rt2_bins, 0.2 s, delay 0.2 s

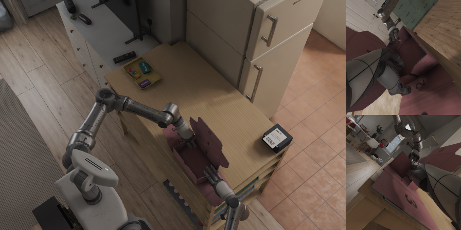R 603 -145 803, 20 57 -80, 3 81 58, 38, tips 30 104 101, 29 152 107, 5 165 110, -19 156 106. L 642 121 877, 24 -1 -97, 4 100 0, 61, tips 12 -12 134, 25 -89 135, 7 -90 135, -11 -44 71. Base. Camera 29 -564 2549, 33 44 -84, 78 -63 -2

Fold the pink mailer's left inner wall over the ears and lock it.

0 128 128 128 128 128 128 196 128 128 128 128 129 127 128 128 128 128 128 128 126 130 145 124 131 127 105 128 128 128 128 128 128 128 128 128 128 128 128 128 128 128
